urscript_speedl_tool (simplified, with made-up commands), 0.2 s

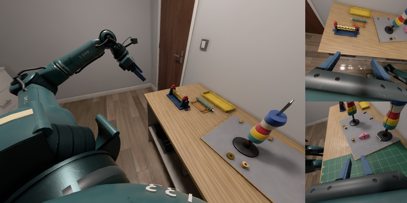R 621 322 -202, -24 65 73, 95 0 31, 29. L -59 213 518, 61 78 15, 25 -1 -97, 92. Base. Head 42 37. Camera 526, 0 60 80, 100 0 0

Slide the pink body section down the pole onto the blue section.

right: speedl(in_tool([0.000, 0.000, 0.000, 0.00, 0.00, 0.00]), a=5)
right: rq_move(188)
left: speedl(in_tool([0.000, 0.000, 0.000, 0.00, 0.00, 0.00]), a=5)
left: rq_move(41)
set_base([0.000, -0.005, 0.40])
set_head([0.00, 0.00])
